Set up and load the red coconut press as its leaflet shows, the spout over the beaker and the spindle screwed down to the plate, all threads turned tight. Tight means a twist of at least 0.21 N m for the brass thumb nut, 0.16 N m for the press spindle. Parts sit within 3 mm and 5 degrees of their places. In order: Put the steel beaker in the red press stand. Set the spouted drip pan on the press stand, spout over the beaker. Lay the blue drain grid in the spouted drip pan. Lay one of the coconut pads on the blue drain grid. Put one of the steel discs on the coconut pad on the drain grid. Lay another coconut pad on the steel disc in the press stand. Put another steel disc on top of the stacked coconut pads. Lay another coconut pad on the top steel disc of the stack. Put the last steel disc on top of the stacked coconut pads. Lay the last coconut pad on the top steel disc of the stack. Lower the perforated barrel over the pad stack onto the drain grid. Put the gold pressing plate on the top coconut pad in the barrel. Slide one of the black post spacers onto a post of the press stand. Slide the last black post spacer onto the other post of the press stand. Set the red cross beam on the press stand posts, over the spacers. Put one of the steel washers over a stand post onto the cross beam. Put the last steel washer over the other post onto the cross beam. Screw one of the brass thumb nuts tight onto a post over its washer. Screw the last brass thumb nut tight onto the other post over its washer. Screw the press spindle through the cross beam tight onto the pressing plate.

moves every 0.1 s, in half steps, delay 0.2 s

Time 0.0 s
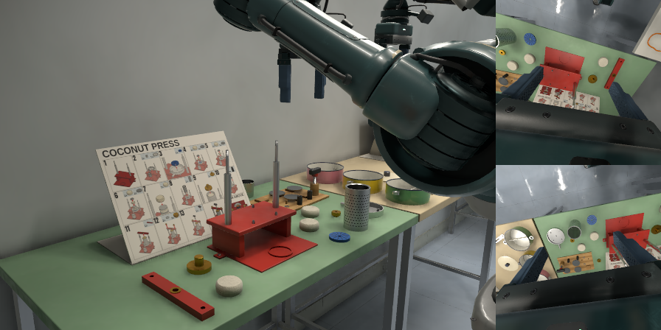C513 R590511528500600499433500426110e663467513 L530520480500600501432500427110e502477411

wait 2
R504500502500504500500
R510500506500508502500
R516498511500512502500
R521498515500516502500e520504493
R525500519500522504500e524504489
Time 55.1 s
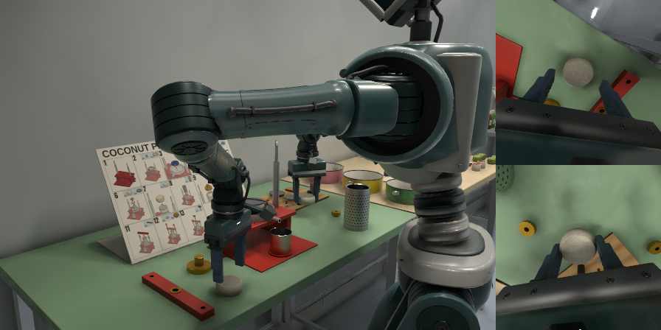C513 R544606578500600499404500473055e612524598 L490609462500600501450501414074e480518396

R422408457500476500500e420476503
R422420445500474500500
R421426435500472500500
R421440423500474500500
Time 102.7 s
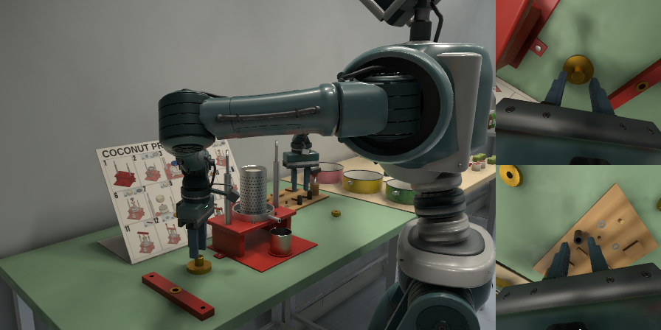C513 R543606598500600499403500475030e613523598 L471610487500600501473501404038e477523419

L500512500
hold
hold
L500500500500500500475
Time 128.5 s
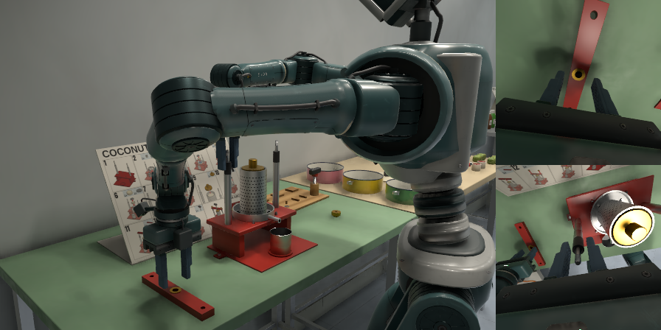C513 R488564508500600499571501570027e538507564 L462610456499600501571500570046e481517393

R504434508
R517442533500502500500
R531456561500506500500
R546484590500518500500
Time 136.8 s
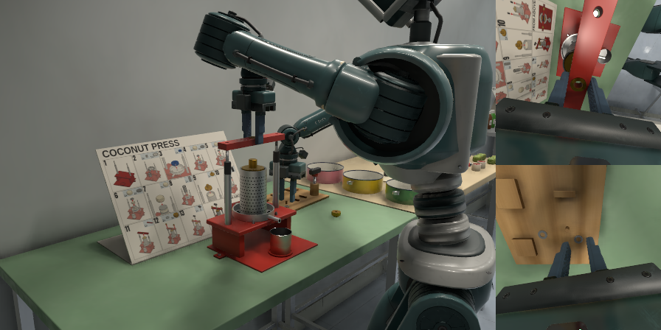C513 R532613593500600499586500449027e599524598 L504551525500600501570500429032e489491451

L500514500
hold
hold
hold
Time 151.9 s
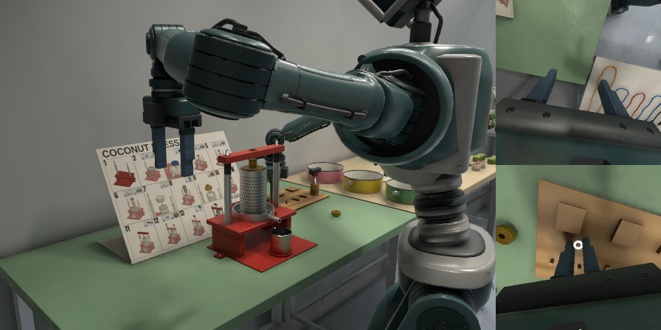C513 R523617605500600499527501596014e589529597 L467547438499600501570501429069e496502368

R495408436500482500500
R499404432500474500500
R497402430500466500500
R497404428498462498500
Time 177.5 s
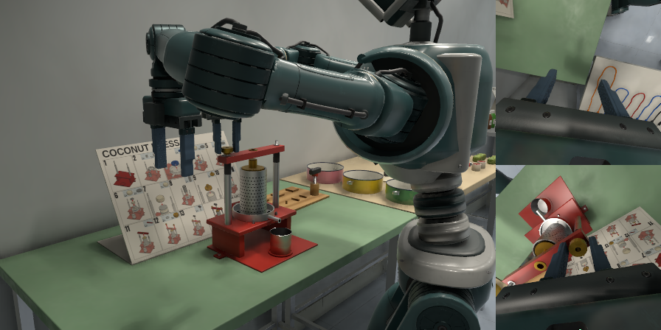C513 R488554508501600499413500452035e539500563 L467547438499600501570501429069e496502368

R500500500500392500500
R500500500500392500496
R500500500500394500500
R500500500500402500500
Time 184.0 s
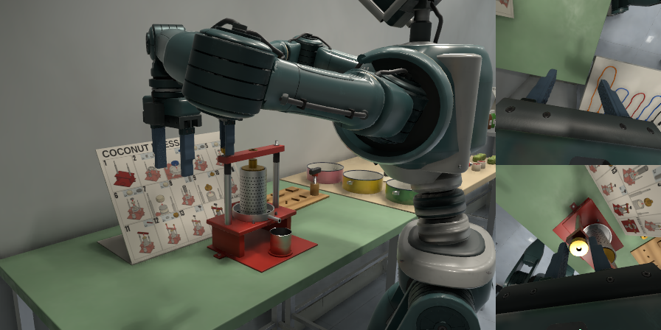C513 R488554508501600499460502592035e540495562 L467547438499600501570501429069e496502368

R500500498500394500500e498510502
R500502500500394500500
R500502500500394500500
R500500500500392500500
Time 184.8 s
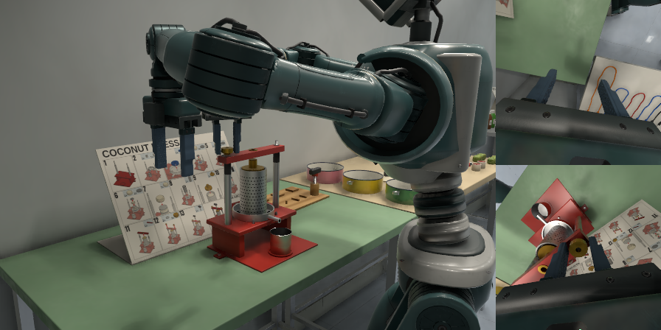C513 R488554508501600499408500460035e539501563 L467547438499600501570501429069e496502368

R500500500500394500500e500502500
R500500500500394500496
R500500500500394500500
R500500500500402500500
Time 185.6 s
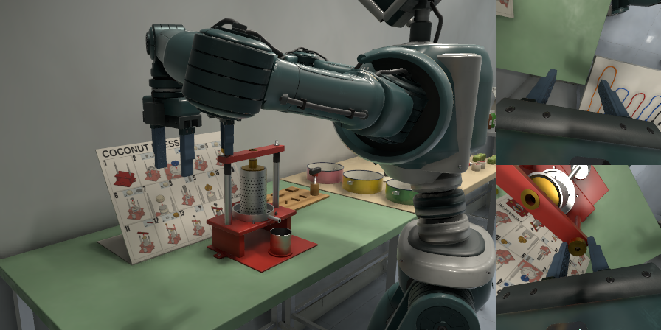C513 R488554508501600499528498404031e538505564 L467547438499600501570501429069e496502368

hold
hold
hold
R500500496500508500500
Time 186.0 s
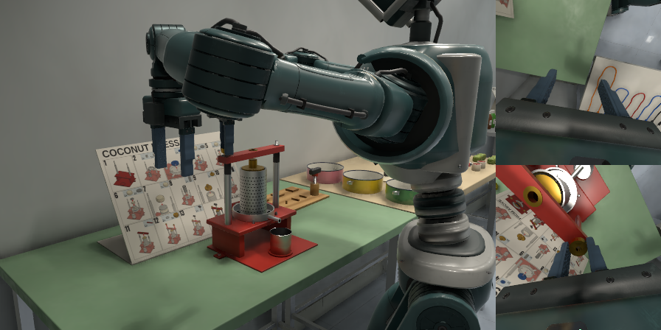C513 R488554508500600499530499405027e538505564 L467547438499600501570501429069e496502368

R500500496500544500500
R500500496500582500500
R500500496500602500500
R500500496500608500500
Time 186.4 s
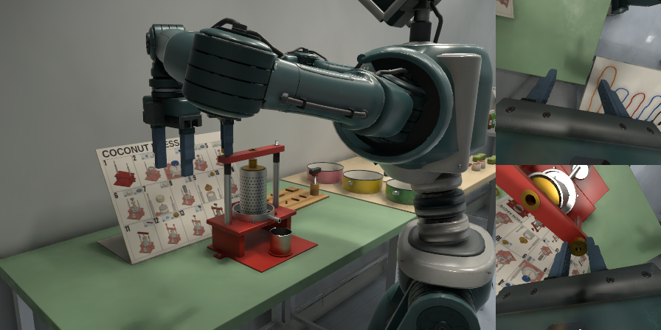C513 R488554508500600499517499401027e538504563 L467547438499600500570501429069e496502368

R500500496500608500500
R500500496500606500500e502484498
R500500496500608500500
R500500496500608500500
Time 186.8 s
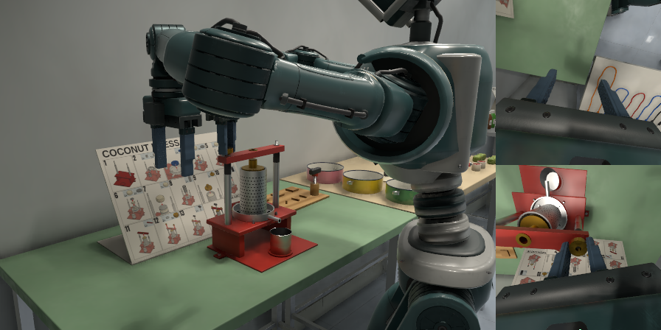C513 R488554508501600499444499417027e539503563 L467547438499600500570501429069e496502368

R500500496498608500500
R500500496498608500500
R500500496500608500500e502484496
R500500496500608500500
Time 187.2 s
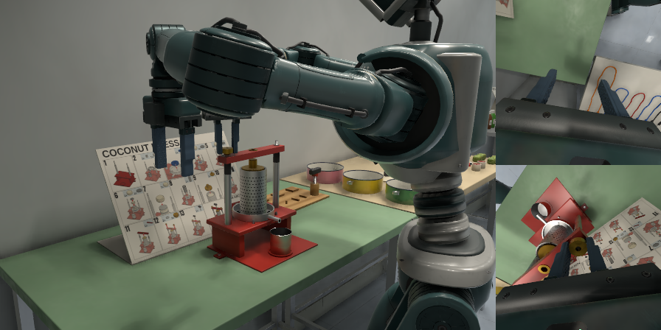C513 R488554508501600499402500480027e539500563 L467547438499600500570501429069e496502368

R500500496500606500500
R500500496500608500500
R500500496500608500500
R500500496500608500500e504480496
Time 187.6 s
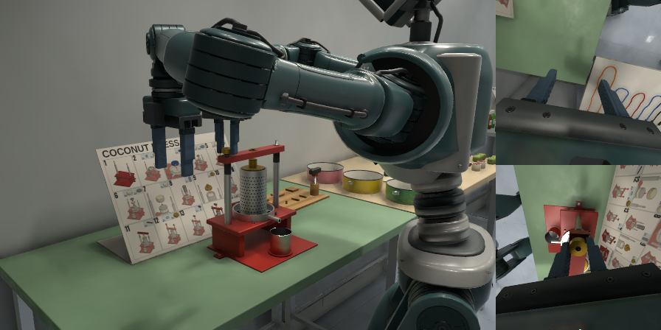C513 R488554508501600499417501555027e539497563 L467547438499600501570501429069e496502368

R500500498500608500500
R498500498500608500500
R498500498500608500500
R498500498500608500500
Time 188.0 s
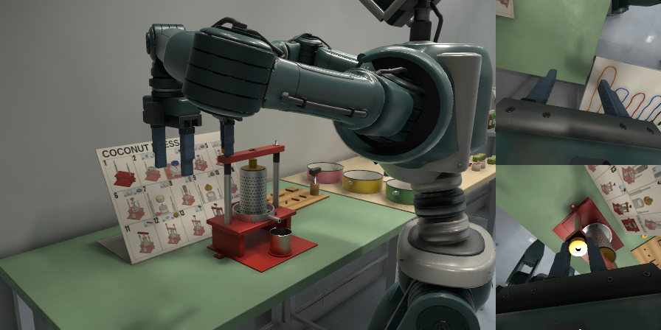C513 R488554508501600499480501598027e540494562 L467547438499600501570501429069e496502368

R500500498500606500500e504478492
R500500498500606500500
R500500498500606500500
R500500500500606500500
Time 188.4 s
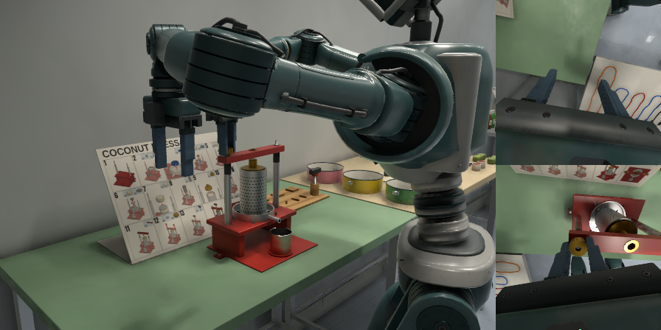C513 R488554508501600498556501583027e541490561 L467547438499600500570501429069e496502368

R500500500500606500500
R500500500500606500500e505472484
R500500500500608500500
R500500500500600500500
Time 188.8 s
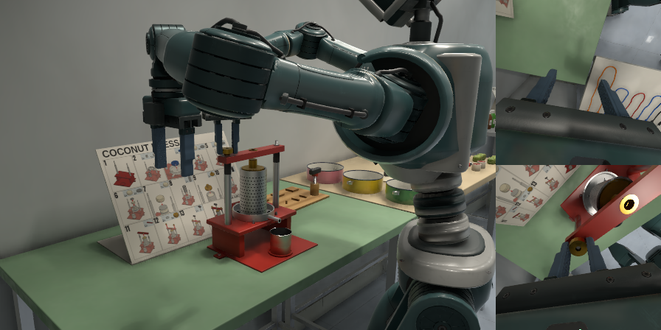C513 R488554508501600498598500520027e542486559 L467547438499600501570501429069e496502368

R500500500500562500500
R500500500500524500500
hold
hold
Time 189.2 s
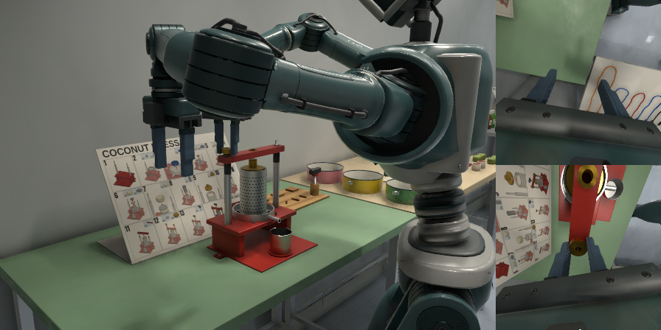C513 R488554508500600498590499455027e543481556 L467547438499600501570501429069e496502368

R500500500500498500510
R500500500500498500508
hold
hold
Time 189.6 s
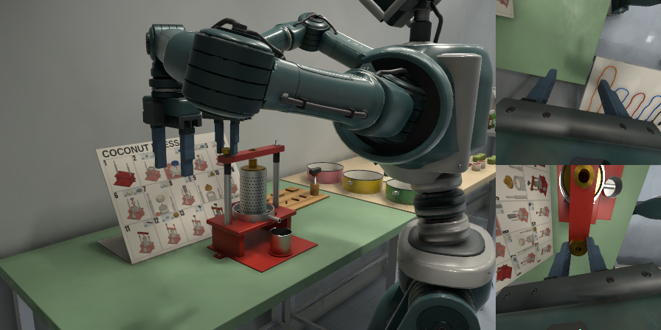C513 R488554508500600498589499454028e543481556 L467547438499600501570501429069e496502368

R500500500500494500500
R500500500500458500500
R500500500500416500500
R500500500500398500500
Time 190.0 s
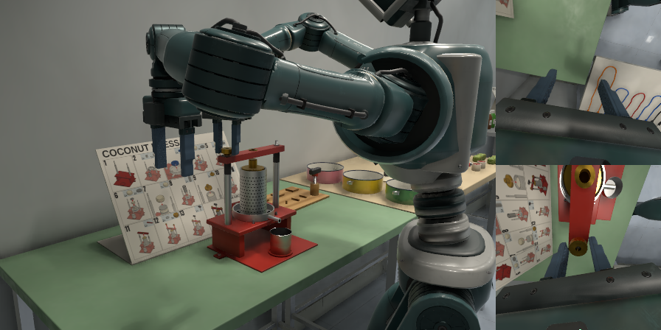C513 R488554508500600498590499456035e543481556 L467547438499600501570501429069e496502368

R500502500502396500500
R500500500500394500500
R500500500500394500500
R500500500500392500500
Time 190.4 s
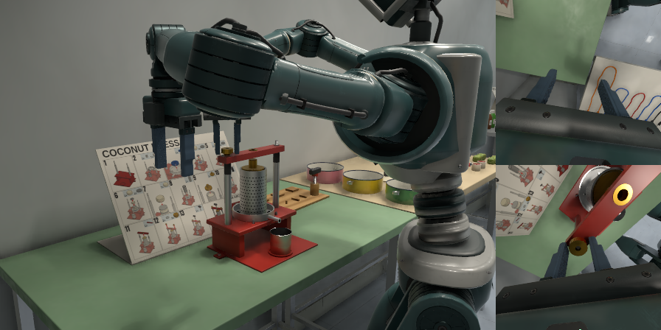C513 R488555508501600499598500522035e542486559 L467547438499600501570501429069e496502368

R500500498500392500500
R500500500500394500500
R500500500500394502500
R500502500500394500500
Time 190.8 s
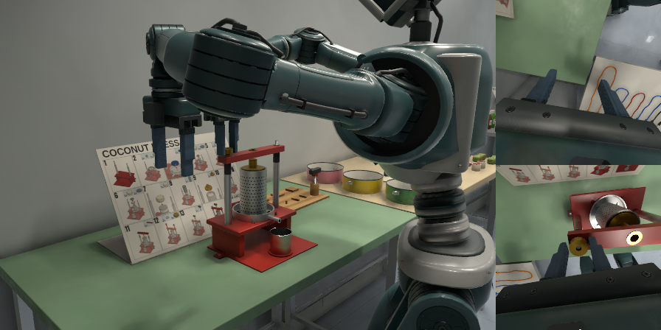C513 R488554508501600499554501584035e541491561 L467547438499600501570501429069e496502368

R500500500500394500500
R500500500500392500500e500508504
R500500500500394500500
R500500500500394500500
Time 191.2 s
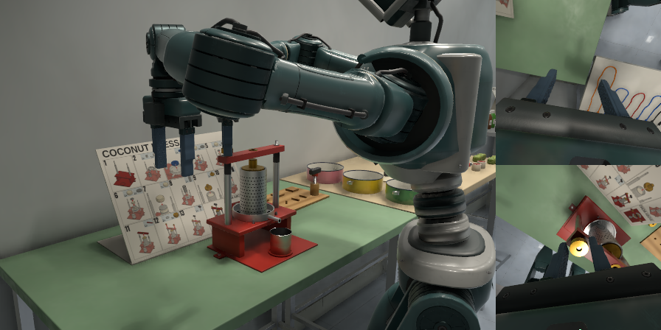C513 R488555508501600499478501598035e540495562 L467547438499600501570501429069e496502368

R500500500500394500500
R500500500500394500500
R500500498500392500496
R500500500500394500500
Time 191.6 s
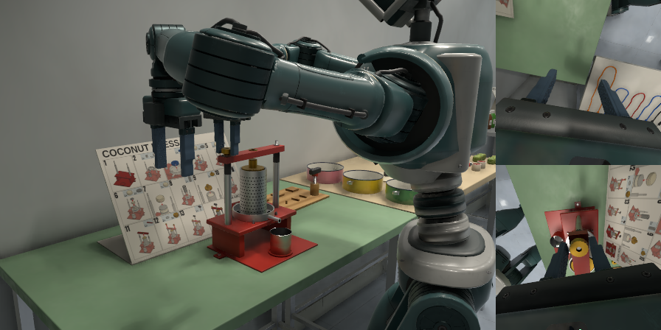C513 R488554508501600499416501554035e540497563 L467547438499600501570501429069e496502368

R500500500500402500500
R500502500500436500500
hold
hold
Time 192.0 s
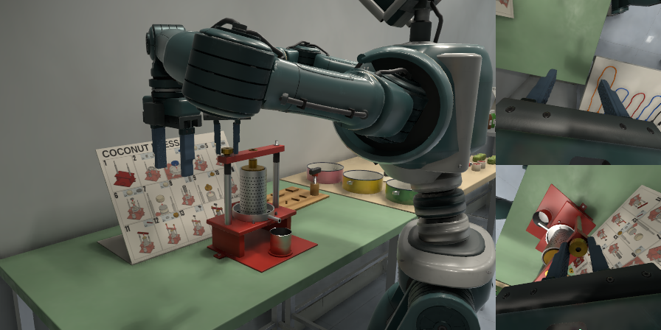C513 R488554508500600499402500480031e539501563 L467547438499600501570501429069e496502368

R500498500500500500487
hold
hold
hold
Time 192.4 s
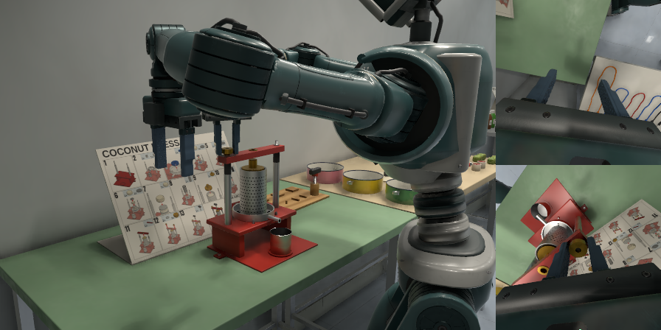C513 R488555508501600499405500470027e539501563 L467547438499600501570501429069e496502368

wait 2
R500500500500544500500
R500500500500588500500
R500500500500606500500e504482498
R500500500500606500500
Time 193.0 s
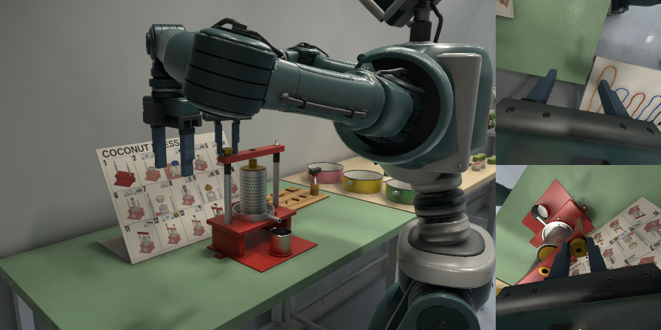C513 R488555508501600499402500481027e539501563 L467547438499600501570501429069e496502368

R500500500500606500500
R500500500500606500500
R502500500500608500500
R502500500500608500500
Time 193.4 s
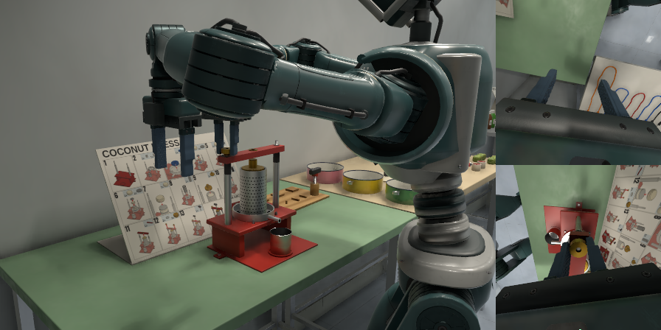C513 R488555508501600499417501555027e539498563 L467547438499600501570501429069e496502368

R502500500500606500500e504480496
R502500498500600500500
R502500498500576500500
R502500498500550500500
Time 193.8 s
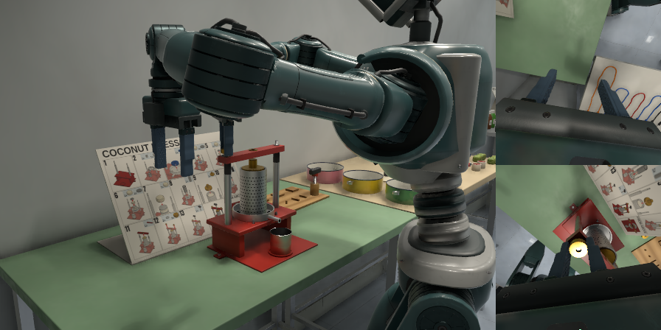C513 R488555508500600499481501598027e540495562 L467547438499600501570501429069e496502368

R502500498500538500500
R502500498500536500500
R502500498500534500500
R502500496500540500500
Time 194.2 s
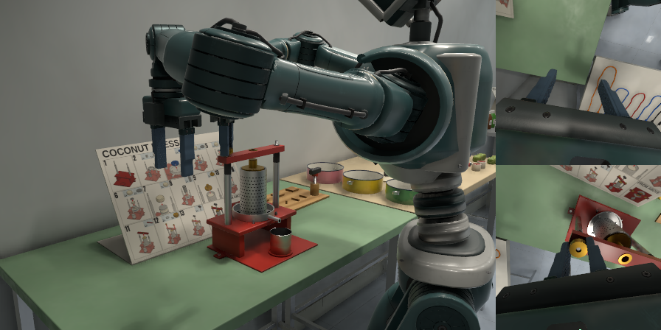C513 R488555508500600499525501597027e540492561 L467547438499600501570501429069e496502368

R502500496498564500500
R502500496498590500500e504480492
R502500496498602500500
R502500496500604500500
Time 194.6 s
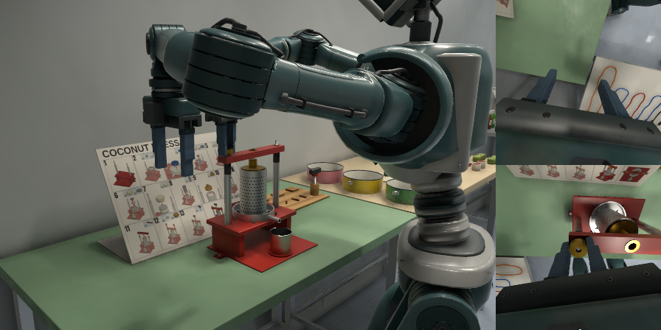C513 R488555508500600499557501582027e541491561 L467547438499600500570501429069e496502368

R502500496500604500500
R500500496498602500500
R498500502500462500500
hold
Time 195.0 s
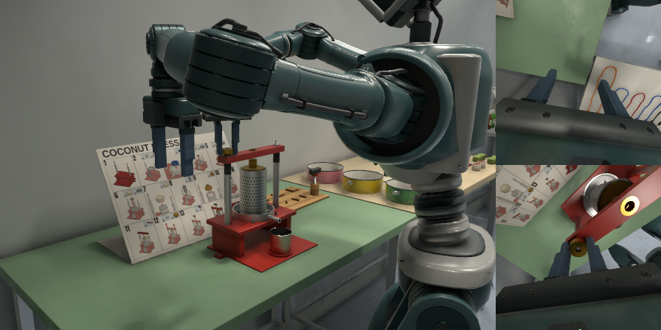C513 R488555508500600499598500521027e542486559 L467547438499600501570501429069e496503368

hold
hold
hold
R498500502500526500500
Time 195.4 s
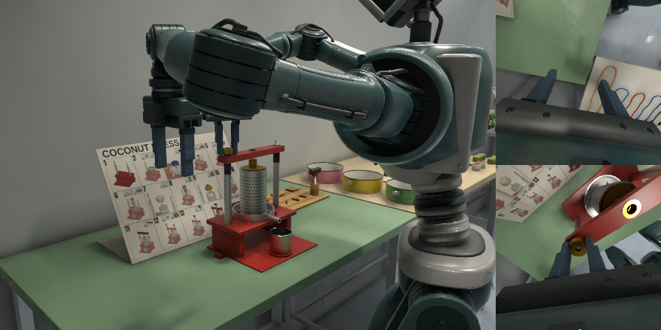C513 R488555508501600499593500537025e541488559 L467547438499600501570501429069e496502368

R498500502500548500500
R498500502502538500500
hold
hold
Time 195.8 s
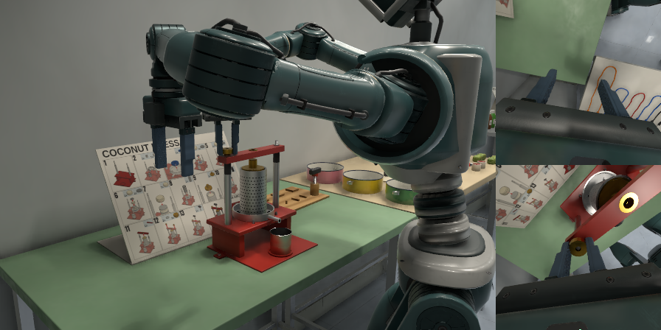C513 R488555508501600499598500522025e542487559 L467547438499600501570501429069e496502368

hold
R498500504500514500500
R498500504500526500500
R498500504500522500500
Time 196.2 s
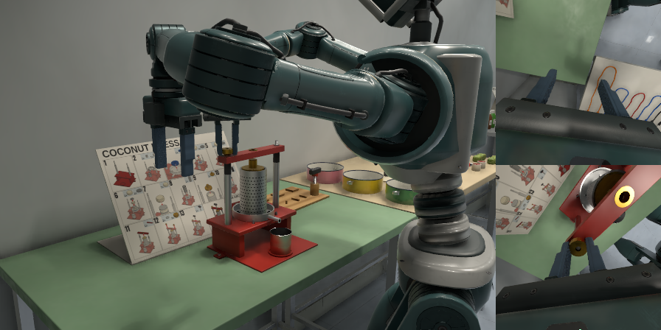C513 R488555508501600499599500515025e542486559 L467547438499600501570501429069e496503368

hold
hold
R498500504500514502500
R498500504500524502500
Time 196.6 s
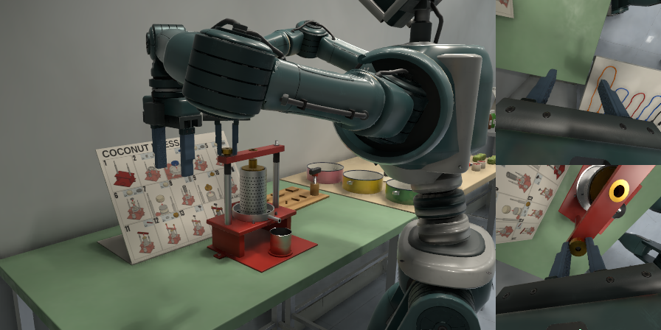C513 R488555508501600499600499504025e542486559 L467547438499600501570501429069e496503368

R498500504500518500500
hold
R500500504502504500500
hold
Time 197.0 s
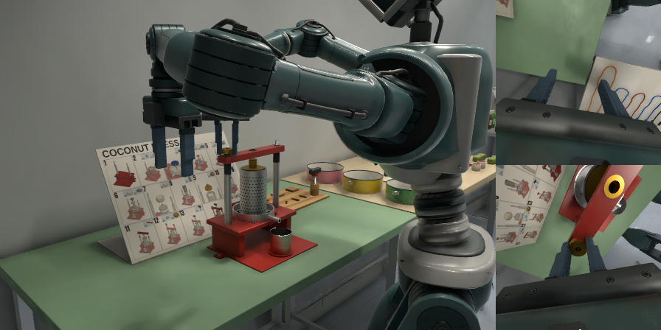C513 R488555508500600499600499494025e542485558 L467547438499600501570501429069e496503368

hold
R500500504500510500500
R498500504500516500500
hold
R500500504502508500500
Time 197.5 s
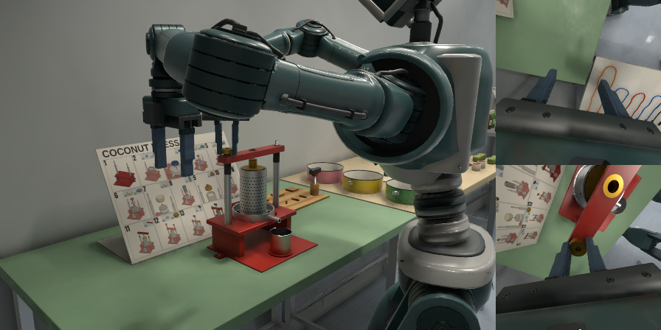C513 R488555508500600499600499492025e542485558 L467547438499600501570501429069e496502368

hold
hold
R500500504500506500500
R500500504500508500500
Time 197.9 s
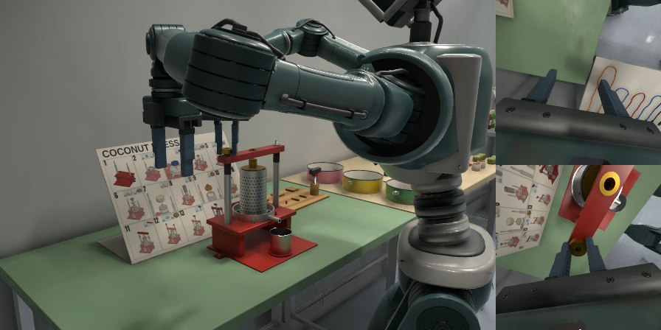C513 R488555508501600499599499487025e542485558 L467547438499600501570501429069e496502368

hold
R500500504502506500500
hold
hold
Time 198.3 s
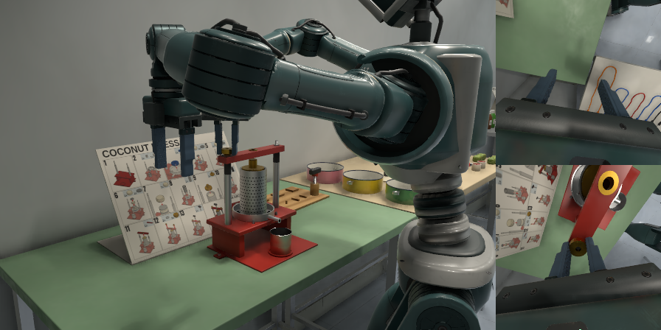C513 R488555508501600499599499485025e542485558 L467547438499600501570501429069e496502368

R500500502500504500511
hold
hold
hold
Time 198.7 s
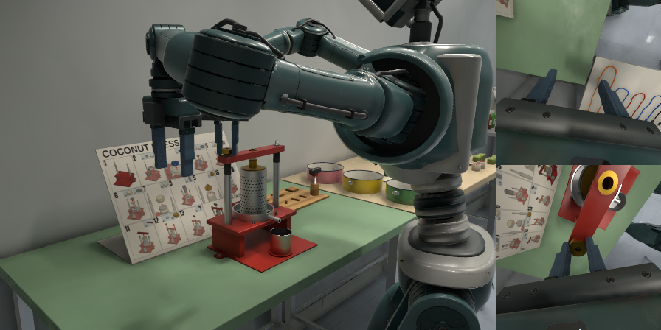C513 R488555508501600499599499484026e542485558 L467547438499600501570501429069e496503368

R500496500
R500484502
R500470508
R501460530500494500500
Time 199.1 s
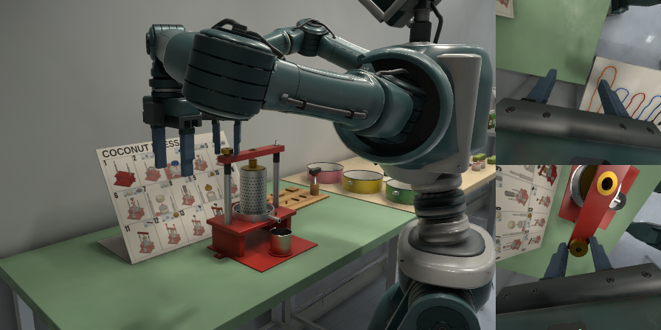C513 R488555508501600499599499483036e542485558 L467547438499600501570501429069e496503368

R504462558500484500500
R515484583500460500500
R528506593500434500500
R532522587500420500500e549522566
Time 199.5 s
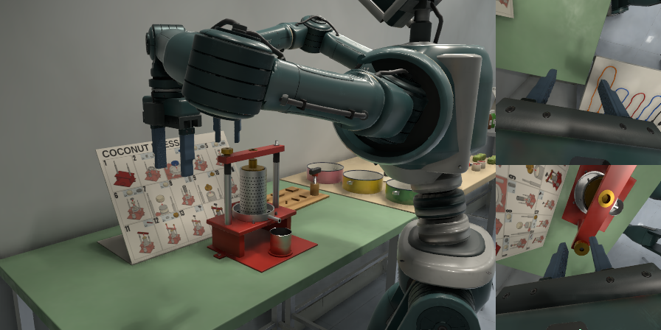C513 R488547514500600499599499488036e546482562 L467547438499600501570501429069e496503368

R531528579502414500500
R529532567502414500500
R527532561500416500500
R526534557500416498500
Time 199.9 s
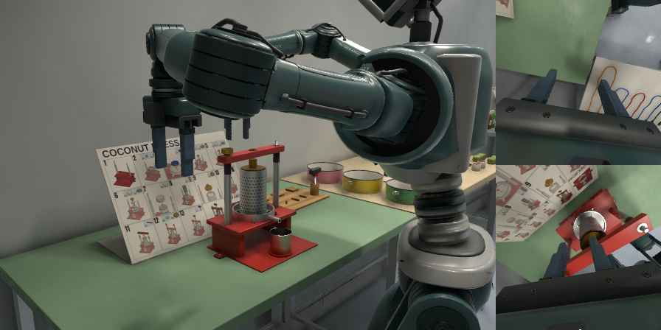C513 R494551533500600499591501541036e556487576 L467547438499600501570501429069e496502368

R524534555502416498503
R524536553502416500500
R522536551500418500500
R522538549500418500500e533524523
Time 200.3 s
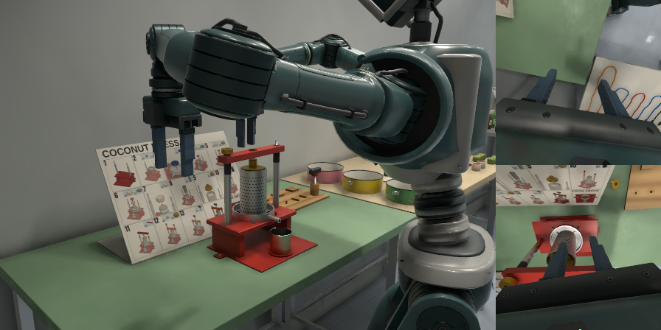C513 R500558546500600499550501587039e564494585 L467547438499600501570501429069e496503368

R520540549500416500500e533522521
R520542549500416500500
R520546551500416500500
R518548551502416500500
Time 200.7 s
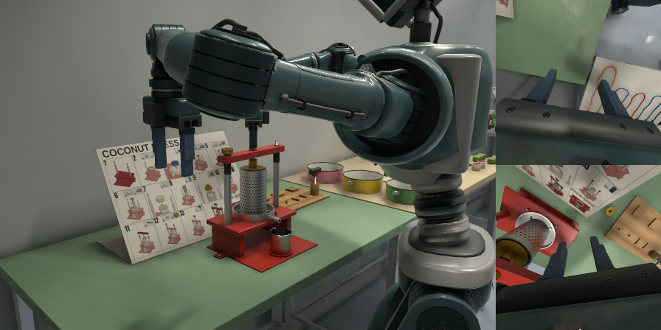C513 R504566557500600499491501600039e571500590 L467547438499600501570501429069e496503368

R518552551502416500503
R516560553500418500500
R512570555500418500500e518528509
R506584556500426500500e506530504
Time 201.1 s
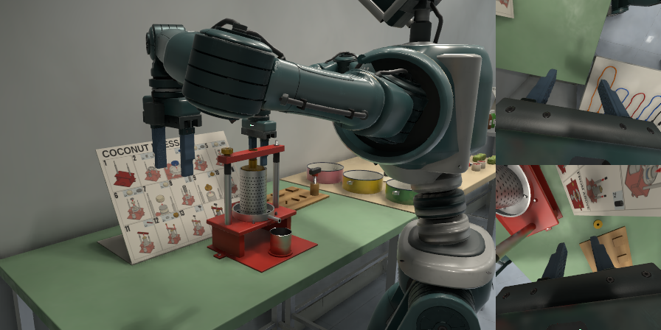C513 R508576568500600499435500576042e578507594 L467547438499600501570501429069e496502368

R498598554500440500500
R482602541502464500500
R471594527
R478572511500498500500
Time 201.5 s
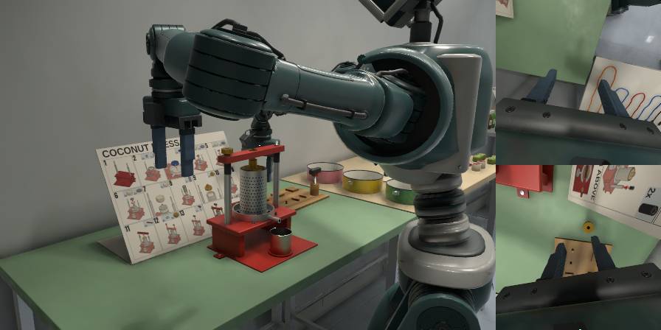C513 R510594579500600499405500533042e579515595 L467547438499600501570501429069e496503368

R488548503
R496522500
hold
hold
